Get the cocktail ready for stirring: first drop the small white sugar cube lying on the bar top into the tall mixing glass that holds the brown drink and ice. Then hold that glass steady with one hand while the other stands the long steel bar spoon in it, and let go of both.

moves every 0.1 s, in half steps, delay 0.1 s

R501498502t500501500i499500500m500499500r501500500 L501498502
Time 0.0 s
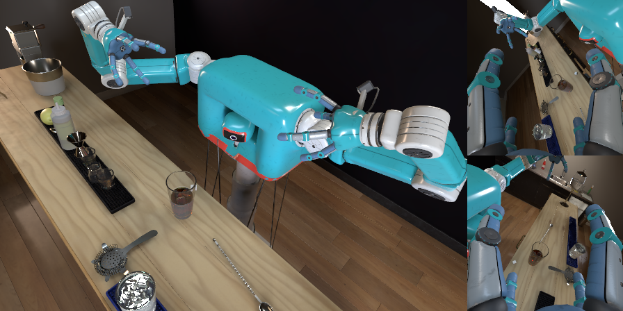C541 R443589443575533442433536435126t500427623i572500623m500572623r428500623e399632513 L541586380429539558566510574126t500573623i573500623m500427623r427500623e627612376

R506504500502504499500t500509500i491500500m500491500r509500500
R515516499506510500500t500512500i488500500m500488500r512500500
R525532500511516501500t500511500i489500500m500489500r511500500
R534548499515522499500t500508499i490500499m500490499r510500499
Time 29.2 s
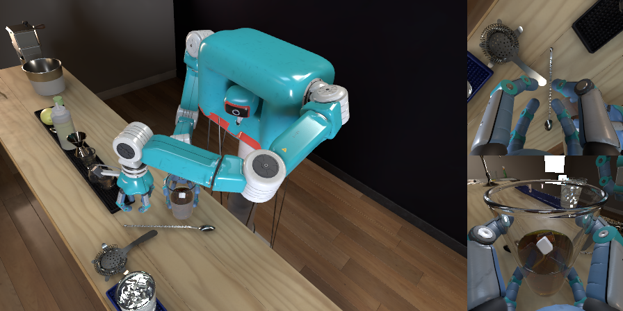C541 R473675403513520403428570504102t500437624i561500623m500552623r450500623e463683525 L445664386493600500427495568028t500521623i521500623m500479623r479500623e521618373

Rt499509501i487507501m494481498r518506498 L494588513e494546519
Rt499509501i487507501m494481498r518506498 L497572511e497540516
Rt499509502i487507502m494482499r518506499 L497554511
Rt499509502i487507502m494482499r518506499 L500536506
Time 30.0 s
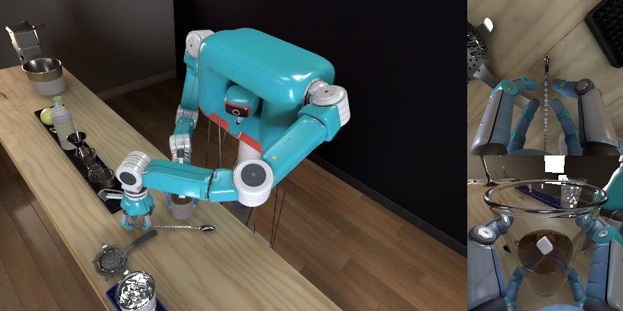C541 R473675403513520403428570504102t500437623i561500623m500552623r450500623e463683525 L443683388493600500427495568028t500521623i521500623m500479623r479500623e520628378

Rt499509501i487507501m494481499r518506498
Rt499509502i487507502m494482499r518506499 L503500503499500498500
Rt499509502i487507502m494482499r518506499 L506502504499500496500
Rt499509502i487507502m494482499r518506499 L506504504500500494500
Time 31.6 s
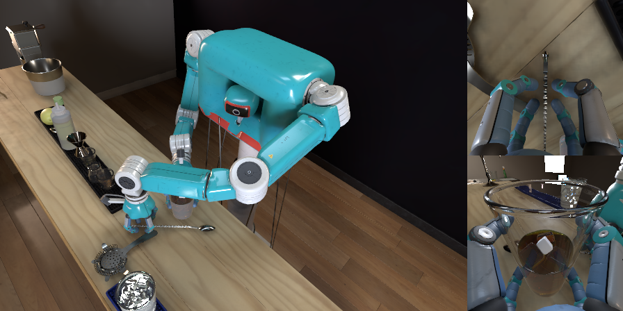C541 R473675403513520403428569504101t500437623i561500623m500552623r450500623e463683525 L445688389500600500428500569028t500521623i521500623m500480623r479500623e518629380

Rt499509502i487507502m494481499r518506499
Rt499509501i487507501m494481498r518506498
Rt499509501i487507501m494482499r518506498
Rt499509501i487507501m494481499r518506498
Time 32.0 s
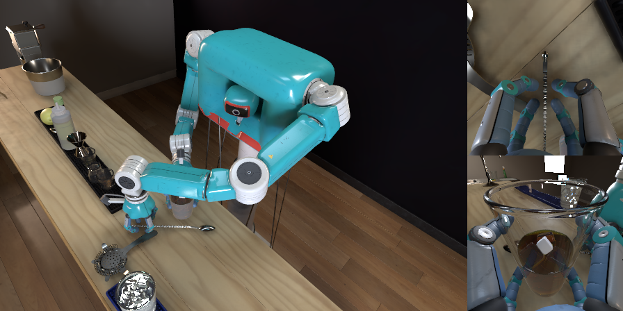C541 R473675403513520403428569504101t500437623i560500623m500552623r450500623e463683525 L445688389500600500428500569028t500521623i521500623m500480623r480500623e518629380

Rt499508502i487507502m494481499r518506499 L501498502t500495500i495500500m500506500r505500500
Rt499508502i487507502m494482499r518506499 L501502502
Rt499508502i487507502m494482499r518506499 L501504502t500495500i495500500r505500500
Rt499509501i487507502m494482499r519506498 Lt500495500i495500500m500506500r505500500
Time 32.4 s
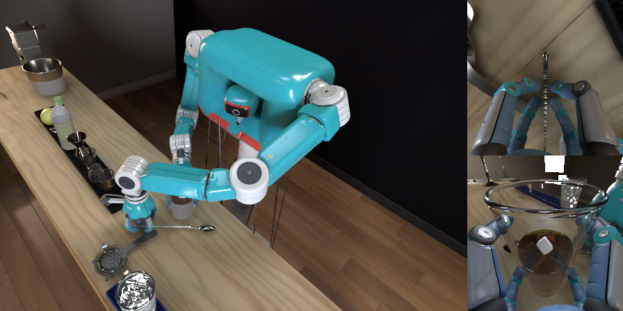C541 R473675403513520403428569504102t500437624i561500623m500552623r450500623e463683525 L445688389500600500427500569019t500516623i517500623m500484623r484500623e518629380

Rt499509501i487507502m494481499r519506498 L501506504t500495500i495500500m500506500r505500500
Rt499509501i487507502m494481499r519506498 Lt500495500i495500500r505500500
Rt499508501i487507501m494482499r518506498 L501508502t500495500i495500500m500505500r505500500
Rt499508501i486507501m494482499r518506498 L501510502t500495500i495500500m500505500r505500500
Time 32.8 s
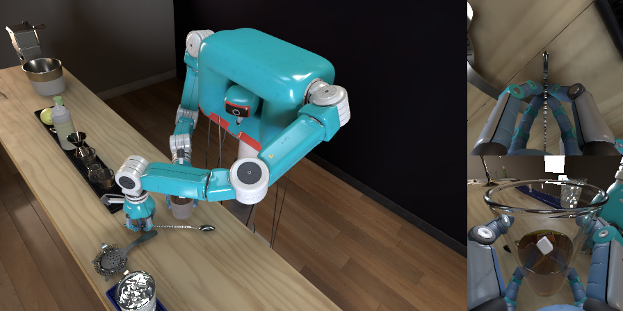C541 R473675403513520403428569504101t500438623i561500623m500552623r450500623e463683525 L445688389500600500428500569010t500511623i512500623m500488623r488500623e518629380

Rt499508502i486507502m494482499r519506498 Lt500501500i494500500m500501500r501500500
Rt499508502i487507502m494482499r519506498 Lt500496498i495500497m500506497r505500497
Rt499508502i487507502m494482499r518506498 L501508502t500492495i489500493m500512493r511500493
Rt499509502i487507502m494482499r518506499 L501502504t500487493i485500490m500517490r517500490
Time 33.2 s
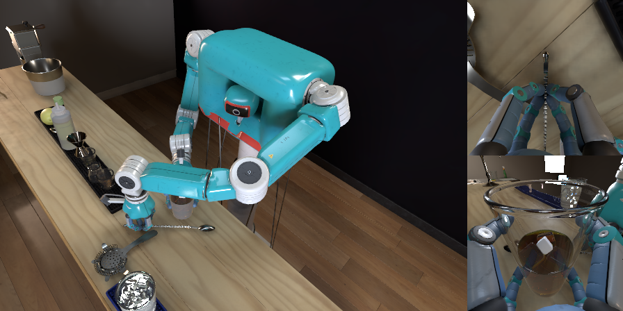C541 R473675403513520403428569504102t500437624i561500623m500552623r450500623e463683525 L445688389500600500428500569006t500510623i509500623m500490623r490500623e518629380

Rt499509502i487507502m494481499r518506499 L503488503t500489494i486500491m500515491
Rt499509501i487507501m494481499r518506498 L505470503t500494497i492500496m500509495r508500496
Rt499509501i487507502m494481499r519506498 L505458503t500498499i495500497m500506497r506500497
Rt499509501i487507502m494481499r519506498 L505456503
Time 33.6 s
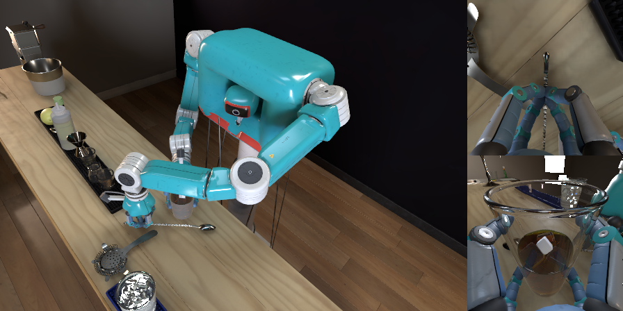C541 R473675403513520403428569504101t500437623i561500623m500552623r450500623e463683525 L446683389500600500428500569002t500507622i508500622m500492622r492500622e518626378

Rt499508502i487507502m494481499r518506499 L503462503
Rt499508501i487507501m494482499r518506498 L503478501
Rt499508501i487507501m494481498r518506498 Lt500496497i492500495m500508495r508500495
Rt499509501i487507501m494480498r518506498 Lt500495497i491500495m500510495r509500495
